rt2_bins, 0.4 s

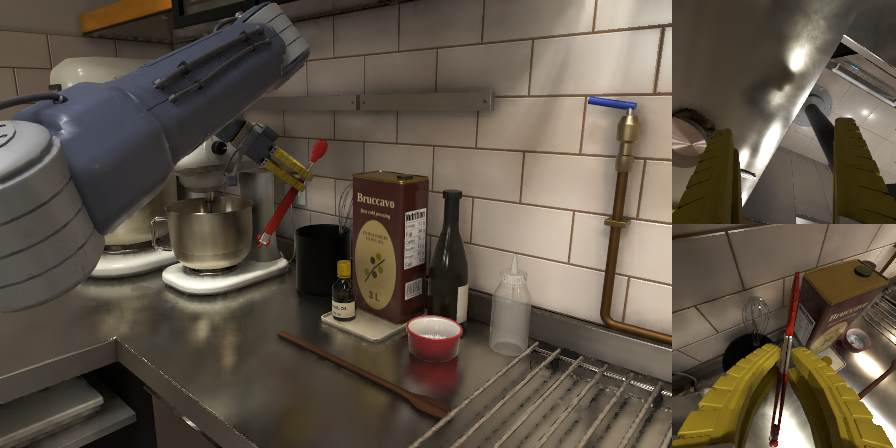R 787 -299 284, 31 -72 -62, -93 -36 -4, 8. L 400 250 283, 0 0 -100, -4 -100 0, 110. Camera -278 -540 453, 96 16 -24, 16 -99 -1

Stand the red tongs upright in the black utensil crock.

0 173 115 160 88 109 165 240 128 128 128 128 128 128 0
